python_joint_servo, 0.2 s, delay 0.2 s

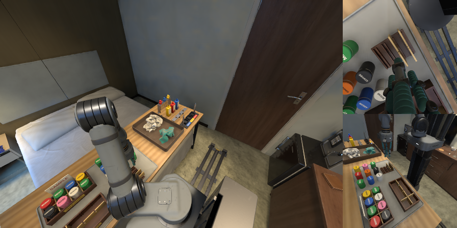R joints -38 65 24 139 -3 21 44, 407 -12 188, 0 2 -100, -98 -20 0, 29. Torso joints 850. Base. Camera -9 102 913, 46 -61 -65, -79 -61 0
arm.servo_j([-0.665, 1.134, 0.417, 2.422, -0.046, 0.359, 0.772])
arm.gripper.move(0.029)
torso.move(0.850)
base.move(0.000, 0.000, 0.000)

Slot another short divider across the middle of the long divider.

arm.servo_j([-0.795, 1.359, 0.728, 2.325, -0.013, 0.101, 0.943])
